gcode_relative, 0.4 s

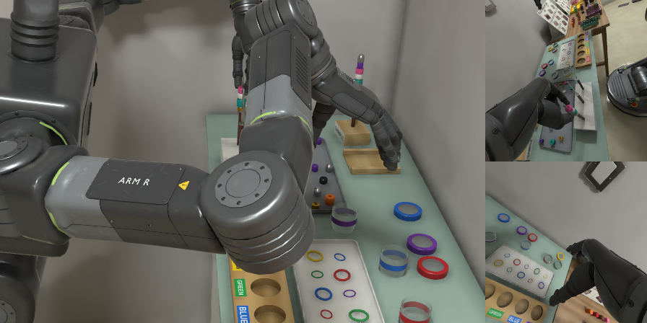R 471 -98 1055, 0 0 -100, 100 0 0, 96, tips 15 -12 123, 21 106 124, 4 106 125, -13 107 122, -28 104 102. L 369 407 938, -15 -7 -99, -42 91 0, 6, tips 15 -32 124, 15 -63 126, 7 -44 72, -10 -41 64, -22 -39 58. Base. Camera 235 -1071 1584, 8 87 -48, 100 -7 4

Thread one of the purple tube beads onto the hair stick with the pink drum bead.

T2 G91 G1 X0.0 Y0.0 Z0.0 A0.0 B0.0 C0.0 S12.1
T2 M100 (thumb) -0.1 3.7 0.1
T2 M100 (index) -0.9 -2.9 0.1
T2 M100 (middle) 0.1 -0.1 1.8
T2 M100 (ring) 0.1 0.3 2.4
